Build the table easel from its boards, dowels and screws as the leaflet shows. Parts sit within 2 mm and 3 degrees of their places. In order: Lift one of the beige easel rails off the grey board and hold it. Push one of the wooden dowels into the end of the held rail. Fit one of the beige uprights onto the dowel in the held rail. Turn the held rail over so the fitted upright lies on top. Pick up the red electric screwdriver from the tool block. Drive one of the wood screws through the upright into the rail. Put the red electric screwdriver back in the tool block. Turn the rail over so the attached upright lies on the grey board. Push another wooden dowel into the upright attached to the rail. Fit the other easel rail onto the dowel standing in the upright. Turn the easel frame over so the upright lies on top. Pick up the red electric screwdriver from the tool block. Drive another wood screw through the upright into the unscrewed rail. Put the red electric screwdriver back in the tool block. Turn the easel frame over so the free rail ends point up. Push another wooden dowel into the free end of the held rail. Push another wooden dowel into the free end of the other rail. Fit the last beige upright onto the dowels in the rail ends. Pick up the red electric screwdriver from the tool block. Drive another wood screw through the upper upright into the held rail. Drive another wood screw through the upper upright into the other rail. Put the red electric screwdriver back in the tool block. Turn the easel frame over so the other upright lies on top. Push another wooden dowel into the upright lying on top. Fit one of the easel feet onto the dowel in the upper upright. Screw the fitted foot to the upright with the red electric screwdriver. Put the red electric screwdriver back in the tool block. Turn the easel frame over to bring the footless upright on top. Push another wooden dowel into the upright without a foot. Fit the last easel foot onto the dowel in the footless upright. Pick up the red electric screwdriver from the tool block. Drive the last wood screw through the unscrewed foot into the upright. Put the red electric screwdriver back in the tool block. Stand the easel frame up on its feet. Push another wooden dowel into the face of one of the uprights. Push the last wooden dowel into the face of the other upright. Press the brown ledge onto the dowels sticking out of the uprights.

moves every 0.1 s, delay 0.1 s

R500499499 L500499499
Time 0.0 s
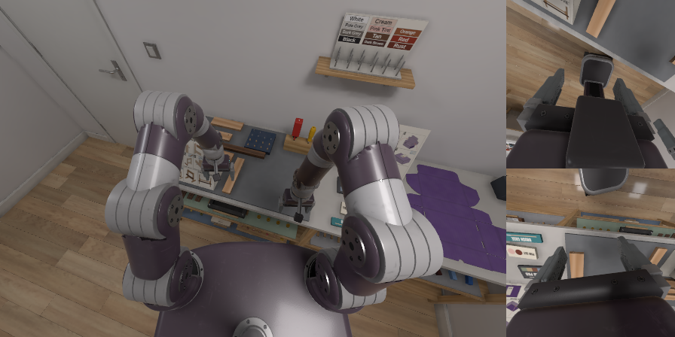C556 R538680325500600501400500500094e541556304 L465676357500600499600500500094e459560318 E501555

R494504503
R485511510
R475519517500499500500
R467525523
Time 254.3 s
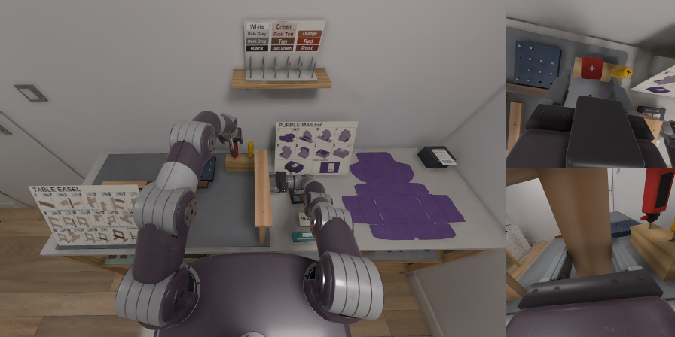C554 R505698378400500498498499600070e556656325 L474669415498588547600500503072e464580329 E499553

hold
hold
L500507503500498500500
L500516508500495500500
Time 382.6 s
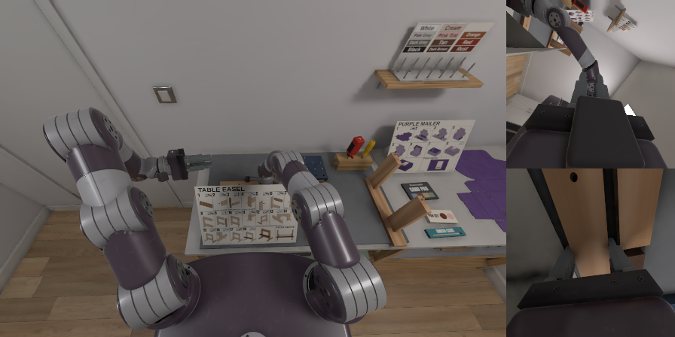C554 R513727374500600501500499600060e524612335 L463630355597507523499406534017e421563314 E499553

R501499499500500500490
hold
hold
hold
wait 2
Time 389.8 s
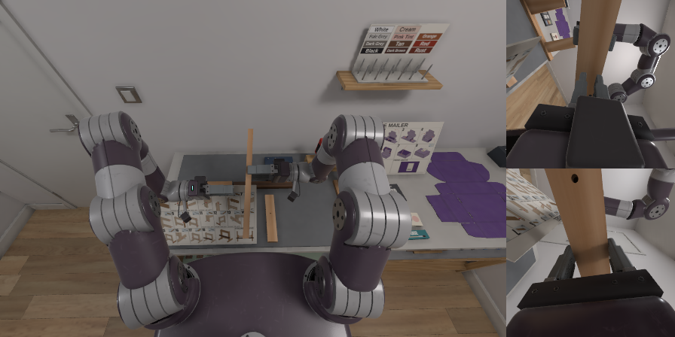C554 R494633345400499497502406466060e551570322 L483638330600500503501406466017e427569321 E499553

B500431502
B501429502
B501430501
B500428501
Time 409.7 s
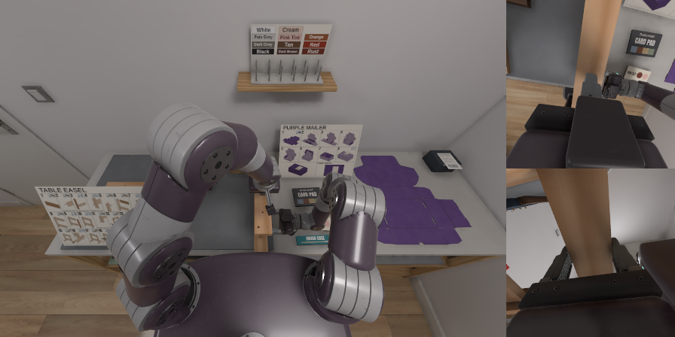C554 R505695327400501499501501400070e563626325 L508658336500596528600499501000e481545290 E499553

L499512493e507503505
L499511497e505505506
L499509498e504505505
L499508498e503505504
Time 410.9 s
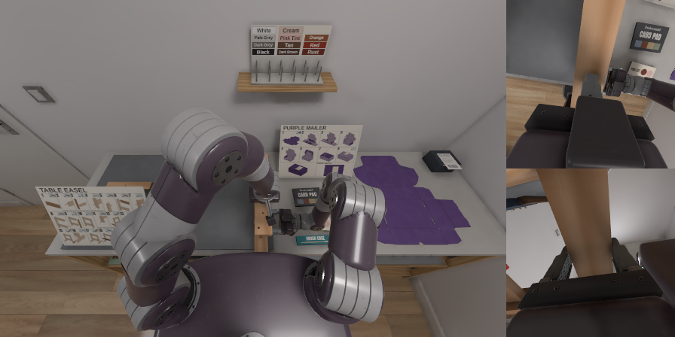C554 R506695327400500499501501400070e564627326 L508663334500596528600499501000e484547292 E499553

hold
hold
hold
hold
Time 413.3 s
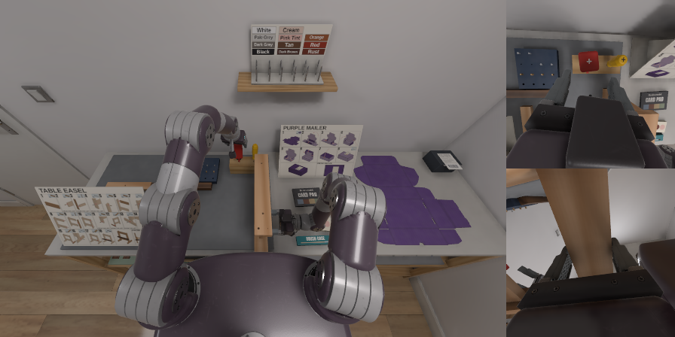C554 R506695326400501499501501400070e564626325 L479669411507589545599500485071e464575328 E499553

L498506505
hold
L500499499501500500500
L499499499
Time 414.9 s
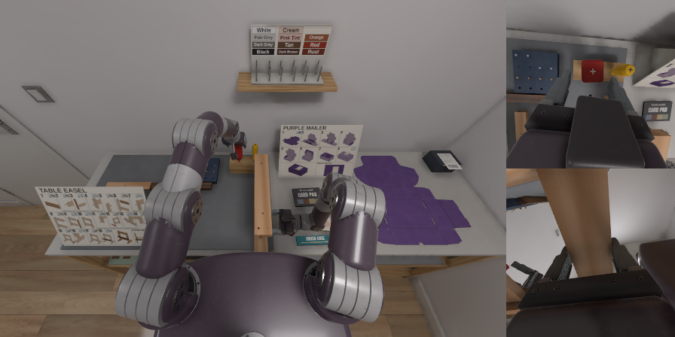C554 R506695326400501499501501400070e564626325 L479675415502588547600500495071e466582331 E499553

L500520509501489500500
L500520509501493500500
L499519509
L499517509
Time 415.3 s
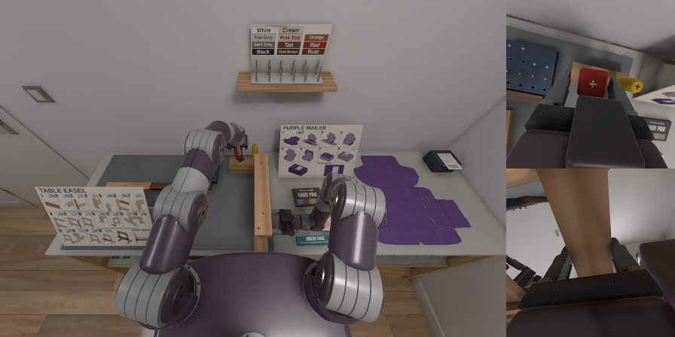C554 R506695326400501499501501400070e564626325 L479684419497588548600500507071e468594334 E499553

L499514507
L499510505
L499506502
L499502501
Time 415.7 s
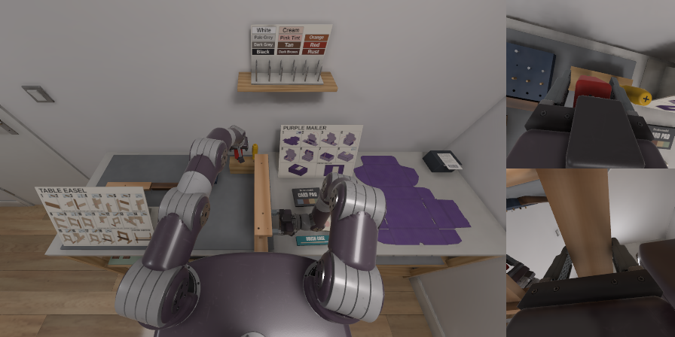C554 R506695326400501499501501400070e564626325 L479690422497588548600500507071e468602336 E499553

hold
hold
L499499499500499500460
L499499499500499500460
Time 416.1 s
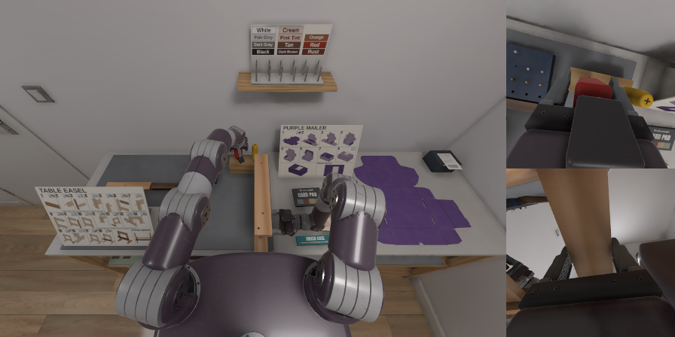C554 R506695326400501499501501400070e564626325 L479690422496588548600500507066e468603336 E499553

L500499498500500500460
L500499498500500500490
L499499498500500500490
L499499498500500500490
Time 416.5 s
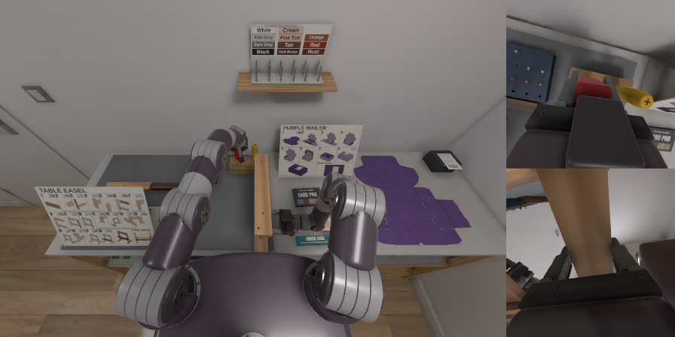C554 R506695326400501499501501400070e564626325 L479690422496588548600501507046e468603336 E499553

hold
hold
hold
hold
hold
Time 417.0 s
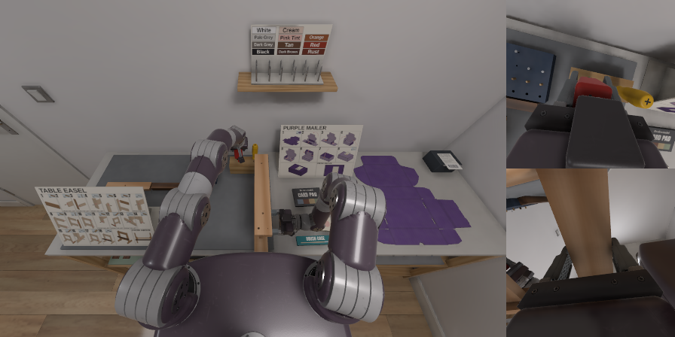C554 R506695326400501499501501400070e564626325 L479690422496588548600501507046e468603336 E499553

hold
hold
hold
L500488498
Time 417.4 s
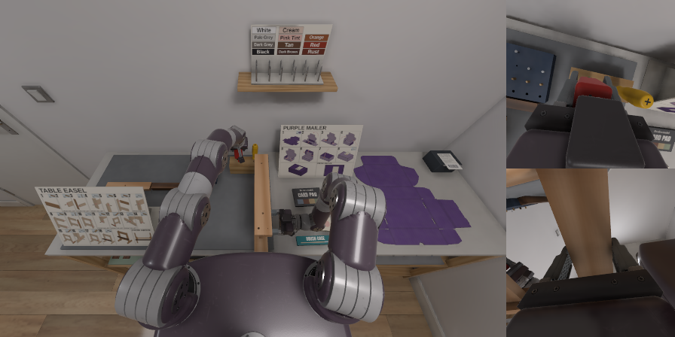C554 R506695326400501499501501400070e564626325 L479690422496588548600501507046e468603336 E499553

L499475497
L499462498
L499457498
L499461498
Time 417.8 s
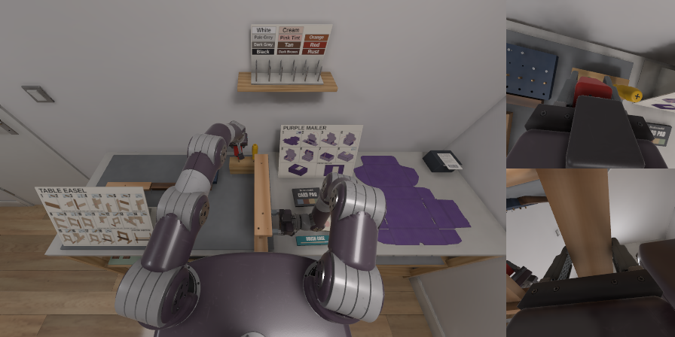C554 R505695326400501499501501400070e564626325 L479679422496588548600501508046e468592334 E499553

L499471499
L499481500
L499490499
hold
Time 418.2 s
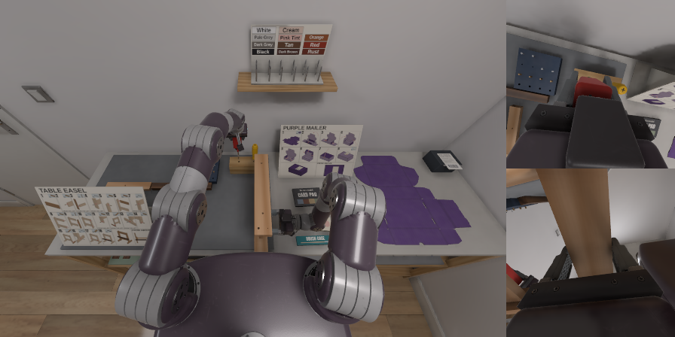C554 R506695326400501499501501400070e564626325 L479669422496588548600501507046e468587333 E499553

hold
hold
L493489498
L485482498
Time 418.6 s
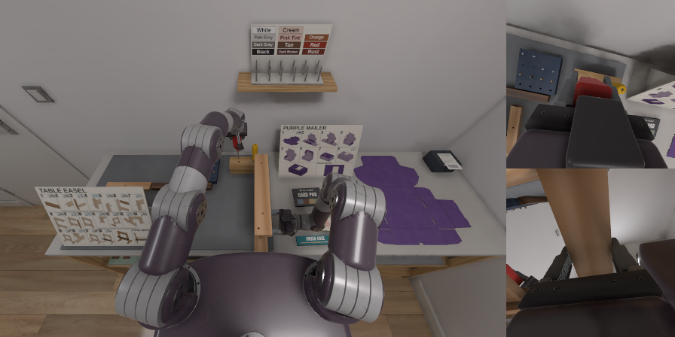C554 R506695326400501499501501400070e564626325 L479668422496588548600501507046e467585332 E499553

L470489499500499499500
L455502499
L448507500500499500500
L447507499500498500500
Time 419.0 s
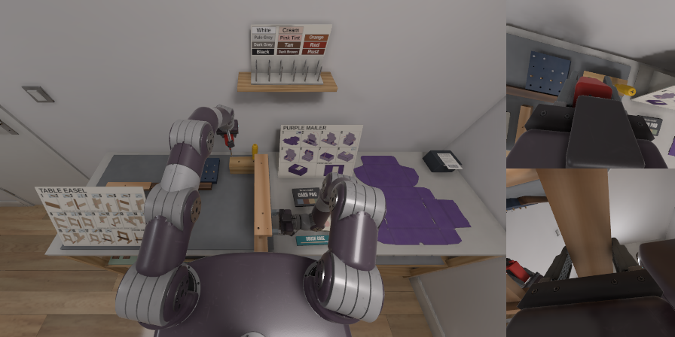C554 R506695326400501499501501400070e564626325 L464665422496588548600500508046e457582332 E499553

L449507499
L449508499500499500500
L453510499500499500500
L459513499501498500500
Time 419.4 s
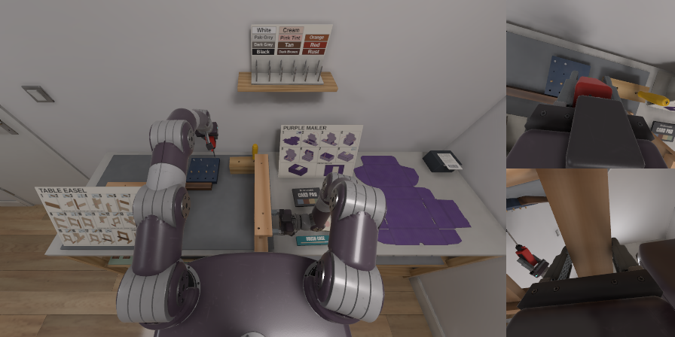C554 R506695326400501499501501400070e564626325 L442670422496588548599499510046e446585333 E499553

L476515499
L493515498
L500509498
L501503499
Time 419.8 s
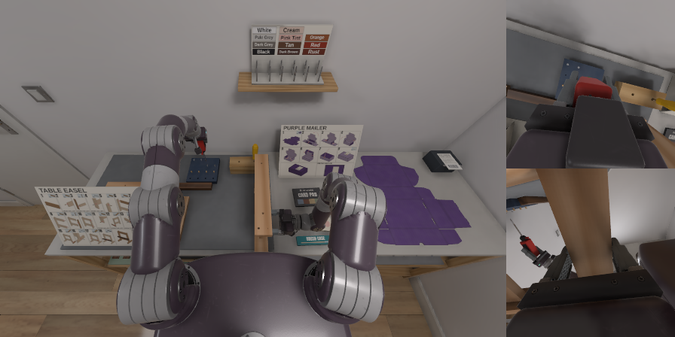C554 R506695326400501499501501400070e564626324 L433677422495587548599499512046e442590334 E499553

hold
hold
L500498498
hold
hold
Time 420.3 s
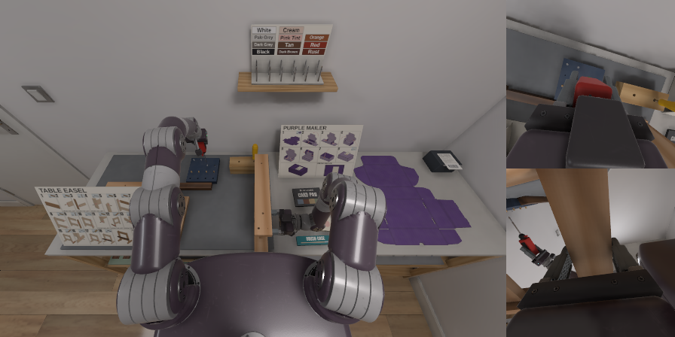C554 R506695326400501499501501400070e564626325 L433678422495587548599499512046e442590335 E499553

hold
hold
L501498499
hold
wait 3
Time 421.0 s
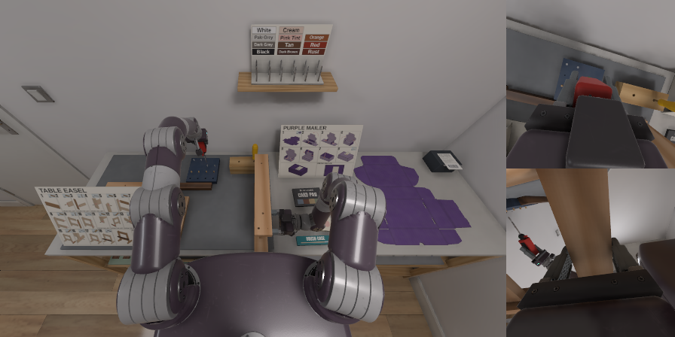C554 R506695326400501499501501400070e564626325 L433678423495587548599499512046e442591335 E499553

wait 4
L499499498
L500501498
L500503498
L500504498499500500500
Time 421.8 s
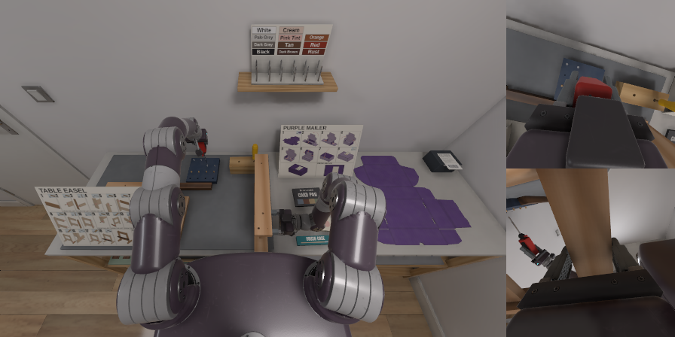C554 R506695326400501499501501400070e564626325 L433679422495587548599499512046e442591335 E499553

L500503498
L500501498
L500500498
hold
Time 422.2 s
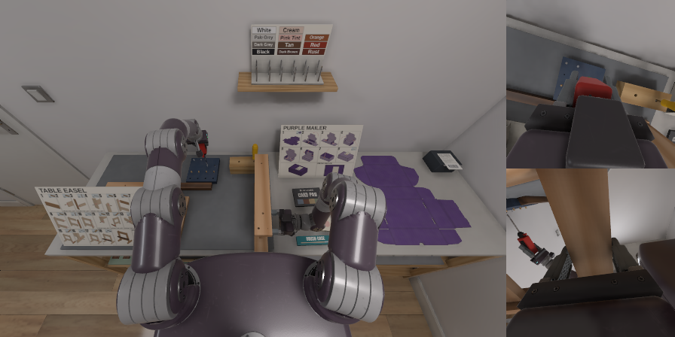C554 R506695326400501499501501400070e564626325 L433681422495588547599499512046e442593335 E499553

hold
hold
L500498498500500501500
L500499498
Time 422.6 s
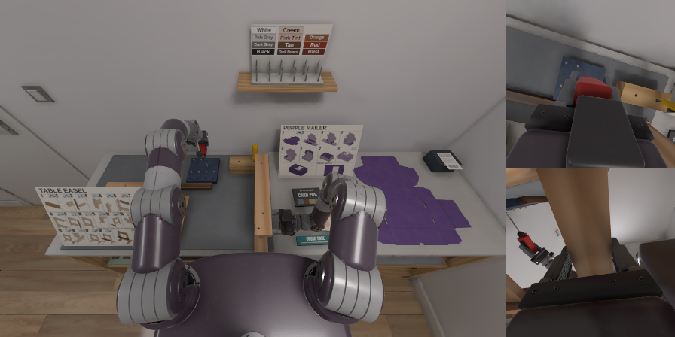C554 R506695326400501499501501400070e564626325 L433681422494588547599500512046e443593335 E499553

L500500499501500501500
L500500499
L500500498
L500500498
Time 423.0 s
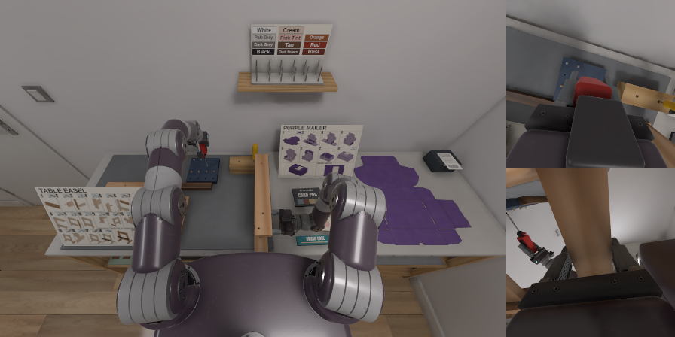C554 R506695326400501499501501400070e564626325 L433682422494587548599501512046e443593335 E499553

L500500499
L500500499
L500500498
hold
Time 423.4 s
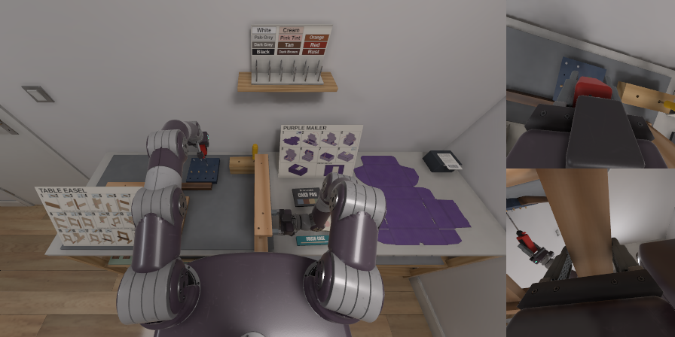C554 R506695326400501499501501400070e564626325 L433682422494588548599501512046e443594336 E499553

L499498499
hold
R500499499
hold
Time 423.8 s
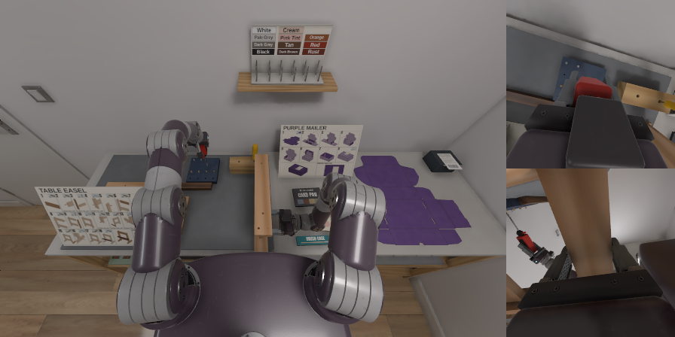C554 R506695326400501499501501400070e564626325 L433682422494588548599501512046e443594335 E499553

hold
hold
hold
L499499498
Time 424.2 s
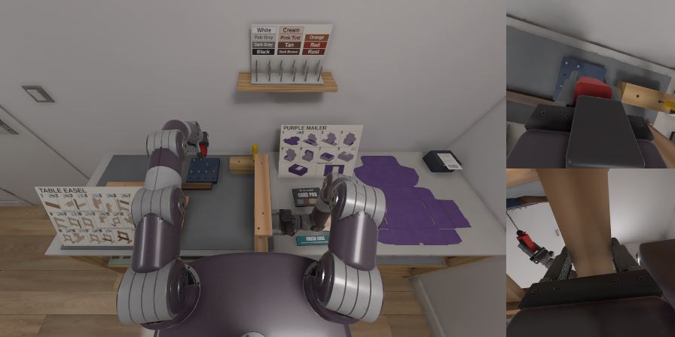C554 R506695326400501499501501400070e564626325 L433682422494588548599501512046e443594335 E499553

L498500498
L499500497
L500500497
L501500498
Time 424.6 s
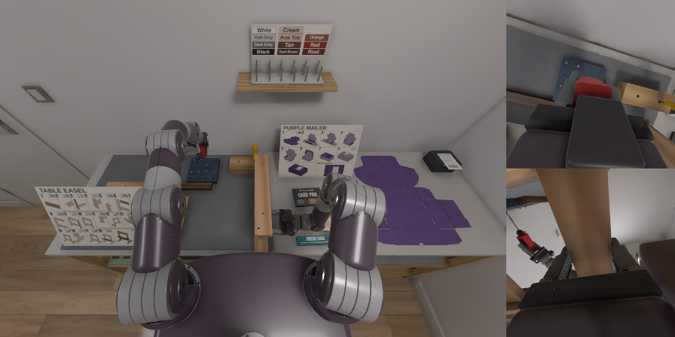C554 R506695326400501499501501400070e564626325 L433683422494587548599500512046e443593335 E499553

L502500498
L502500499
L501501500
L500501501
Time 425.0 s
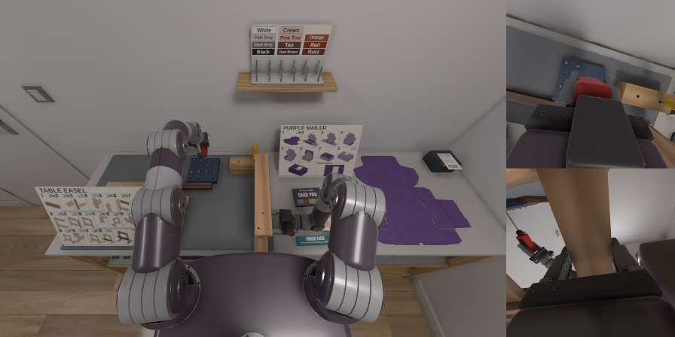C554 R506695326400501499501501400070e564626325 L434683422493588548599501512046e443594336 E499553

L499500501
L498500500
L497500499
hold
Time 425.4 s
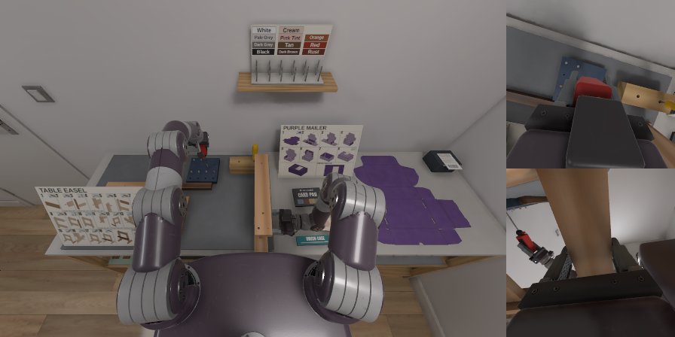C554 R506695326400501499501501400070e564626325 L433683422494588548599500512046e443595336 E499553

L498499498
L499499497
L500499498
hold
